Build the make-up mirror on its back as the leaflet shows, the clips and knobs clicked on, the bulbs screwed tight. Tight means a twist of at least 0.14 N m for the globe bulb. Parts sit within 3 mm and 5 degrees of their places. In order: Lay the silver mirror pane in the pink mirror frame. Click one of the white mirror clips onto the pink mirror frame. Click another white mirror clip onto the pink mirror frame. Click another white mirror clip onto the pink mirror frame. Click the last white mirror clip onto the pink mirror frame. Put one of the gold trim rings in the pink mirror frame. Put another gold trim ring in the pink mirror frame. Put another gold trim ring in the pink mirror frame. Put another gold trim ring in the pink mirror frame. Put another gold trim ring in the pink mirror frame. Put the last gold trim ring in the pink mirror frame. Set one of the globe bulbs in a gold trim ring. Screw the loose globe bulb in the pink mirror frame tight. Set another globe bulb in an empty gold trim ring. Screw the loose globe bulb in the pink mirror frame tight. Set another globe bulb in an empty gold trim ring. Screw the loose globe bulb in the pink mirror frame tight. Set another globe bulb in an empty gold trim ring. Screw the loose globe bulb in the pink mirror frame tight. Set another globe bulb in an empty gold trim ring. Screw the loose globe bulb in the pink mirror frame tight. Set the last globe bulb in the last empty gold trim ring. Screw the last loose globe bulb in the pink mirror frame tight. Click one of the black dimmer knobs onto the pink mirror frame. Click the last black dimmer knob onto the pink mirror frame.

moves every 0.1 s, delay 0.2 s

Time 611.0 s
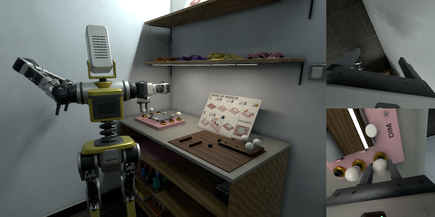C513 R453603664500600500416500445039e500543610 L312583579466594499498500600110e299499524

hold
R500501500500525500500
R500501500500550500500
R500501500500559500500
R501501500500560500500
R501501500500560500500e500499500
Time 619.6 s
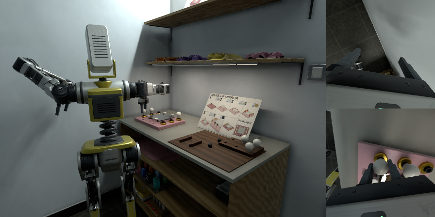C513 R453604664500600500553500585040e500545610 L312583579466594499498500600110e298498524

R501501499500561500500
R501501499500560500500
R501501499500560499500
R501501499500560499500
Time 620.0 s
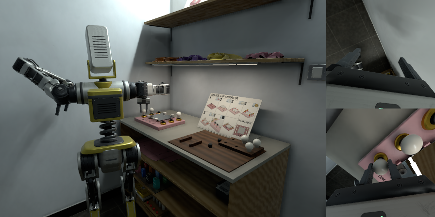C513 R453604664500600500599500510040e500545610 L312583579466594499498500600110e299499524

R500501499500560500500
R500501499500560500500
R500501499499560500500e499499501
R500501499499560500500
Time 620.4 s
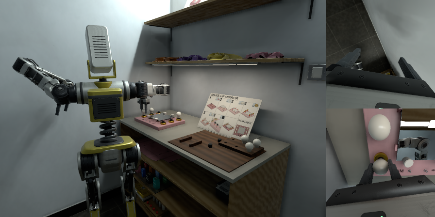C513 R453604664500600501570501429040e500546610 L312583579466594499498500600110e299499524

R500501499500560500500
R500501499500560500500
R500501500500556500500
R500501500500537500500
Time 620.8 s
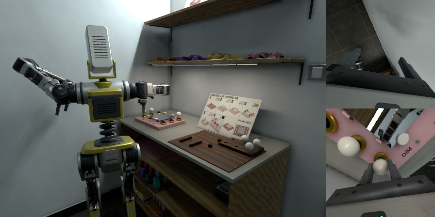C513 R453604664500600500488500401040e500546609 L312583579466594499498500600110e299499524

R500501500500516500510
R500501500500504500508
hold
hold
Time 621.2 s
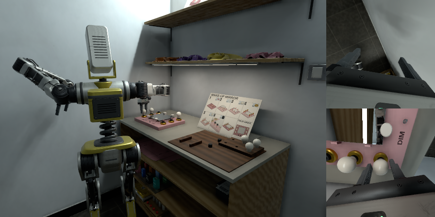C513 R453605664500600500445500416049e500547609 L312583579466594499498500600110e299499524

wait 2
R500499500500475500500
R500499500500450500500
R500499500499441500500
R500500500500440500500e499495502
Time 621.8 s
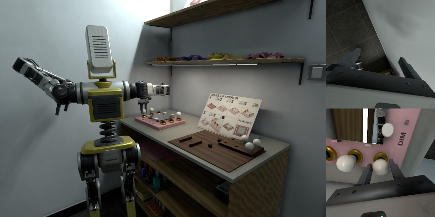C513 R453604664500600500458500409048e500547609 L312583579466594499498500600110e299499524

R500500500500440500500
R500500500500440500500
R500500500500440500500
R500500500500440500500
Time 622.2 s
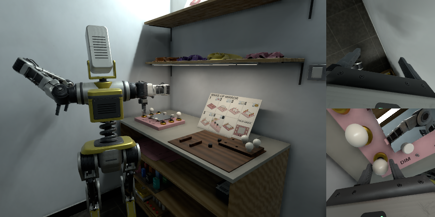C513 R453604664500600500544500410048e500545610 L312583579466594499498500600110e299499524

R500500500500440500500
R500500500500444500500
R500500500500463500500
R500500500500483500494
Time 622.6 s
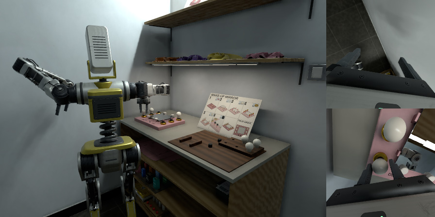C513 R453604664500600500598500479048e500545610 L312583579466594499498500600110e299499524

hold
R500500500500499500494
hold
hold
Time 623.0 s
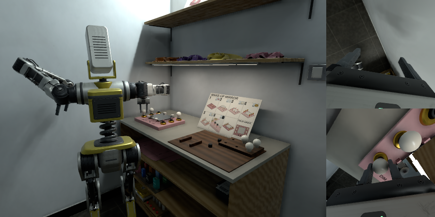C513 R453604664500600500599500514042e500545610 L312583579466594499498500600110e299499524

hold
R500501500500501500494
R500501500500506500500
R500501500500526500500
R501501500500547500500
R501501500500558500500e500499500
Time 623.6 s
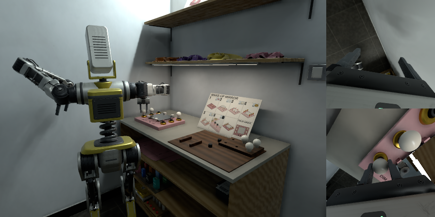C513 R453604664500600500599500511040e500545610 L312583579466594499498500600110e299499524

R501501500500560500500
R501501500500560500500
R501501500500560500500
R501501500500561500500
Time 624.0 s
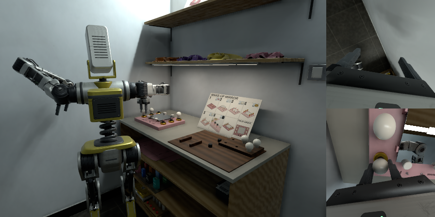C513 R453604664500600500578500437040e500545610 L312583579466594499498500600110e298499524

R501501500500561500500
R501501500500562499500
R501501500500559499500e500498500
R500500500500538500504
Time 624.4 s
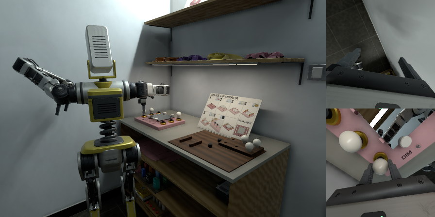C513 R453605664500600500502500400041e500547610 L312583579466594499498500600110e299499524

R500500500500515500500
R500500500500505500504
hold
hold
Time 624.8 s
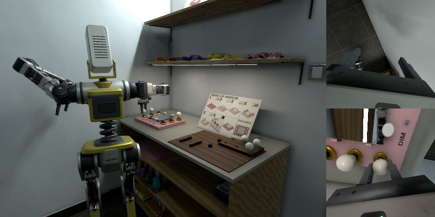C513 R453605664500600500450500413040e500546610 L312583579466594499498500600110e299499524

hold
R500500500
hold
hold
R500500500500502500514
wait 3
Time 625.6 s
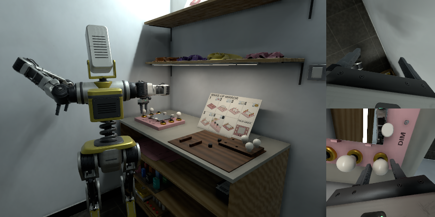C513 R453605664500600500449500414054e500546610 L312583579466594499498500600110e299499524

hold
hold
R500493500
R502485500
R508473498
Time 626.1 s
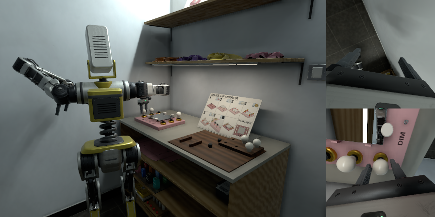C513 R453605664500600500448500415054e500546610 L312583579466594499498500600110e299499524

R517464496499501498500
R529462493498501497500
R541467490497502496500
R549476488496502495500
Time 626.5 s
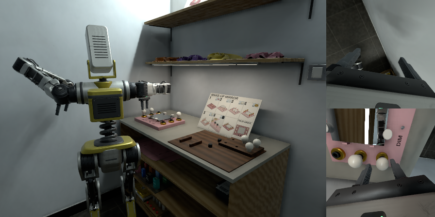C513 R457594663502600500447500415054e503542609 L312583579466594499498500600110e299499524

R552482487496502495504
R554487486497502495500
R555491484497502495500
R554494483497502495500
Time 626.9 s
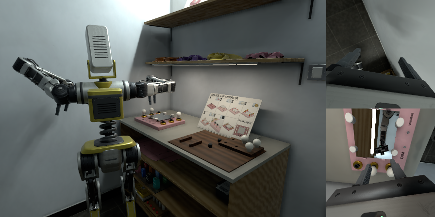C513 R477582659508600495445500416056e512538602 L312583579466594499498500600110e299499524

R553495482497502495500
R553496480497502495500
R553497479497502496500
R552499477497502496500
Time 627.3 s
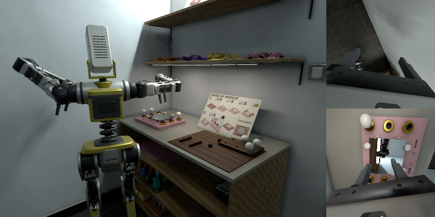C513 R501579651515598490443500418058e521537592 L312583579466594499498500600110e299499524

R552499476497502496500
R550500474497501496500
R549500472497501496500
R548500470497502497500
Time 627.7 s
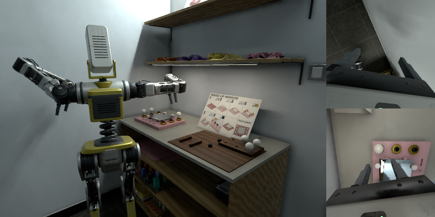C513 R524578642520597485440500420058e529537580 L312583579466594499498500600110e299499524

R547500469497502497500e511500472
R546501467498501496500e510502471
R545502465498501496500
R544502464497502497500
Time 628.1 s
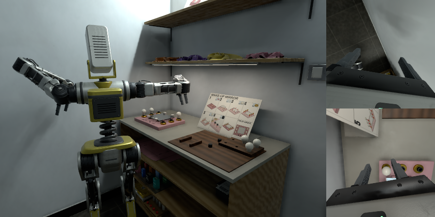C513 R545578629524595481439500421058e534536568 L312583579466594499498500600110e298499524

R542502462497502497500
R540502461497501497500
R540501459497501496500
R539501458497502496500
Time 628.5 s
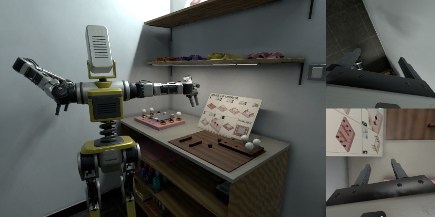C513 R564579614528593477437500423058e537536555 L312583579466594499498500600110e299499524

R537502457498502497500
R535503456498502497500
R534503455497501496500
R532503454497501496500
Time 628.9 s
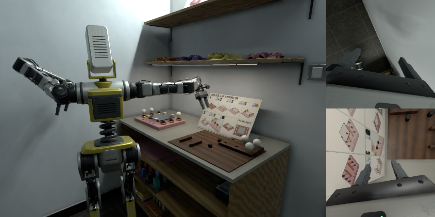C513 R581580595532591472435500424058e537533543 L312583579466594499498500600110e299499524

R531503453497502496500e496498477
R529503452497502496500e496502478
R527504451496502496500
R526505450496502496500
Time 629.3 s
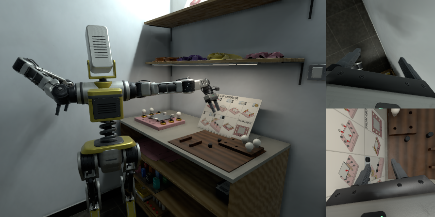C513 R596582575536587468433500426058e536531533 L312583579466594499498500600110e299499524

R525505449496502496500
R523506448496502496500e495502483
R522507448496502496500e495505484
R521509449496502496500e495507486
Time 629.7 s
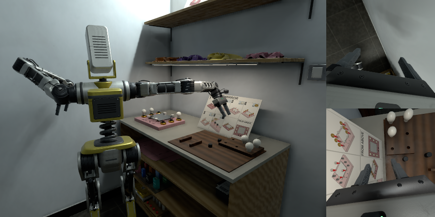C513 R608584553540583462431500428058e534531525 L312583579466594499498500600110e299499524

R520511449496502495500e497510488
R519516451495502495500
R517520455495502496500
R512522468497502497500
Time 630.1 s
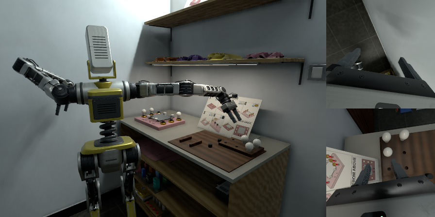C513 R617588531544578456429500430058e532534518 L312583579466594499498500600110e299499524

R507521481498501498500
R503516493
R501509499500500499500
hold
